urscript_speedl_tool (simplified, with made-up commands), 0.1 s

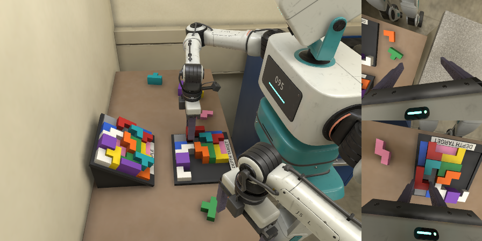R 43 720 734, 0 100 0, 8 0 -100, 47. L 146 640 308, 0 100 0, 50 0 -87, 128. Base. Camera 778, 1 67 74, 100 -1 0

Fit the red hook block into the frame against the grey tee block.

right: speedl(in_tool([0.005, -0.002, 0.064, 0.00, 0.00, 0.00]), a=5)
right: rq_move(179)
left: speedl(in_tool([0.000, 0.000, 0.000, 0.00, 0.00, 0.00]), a=5)
left: rq_move(0)
set_base([0.000, 0.000, 0.00])
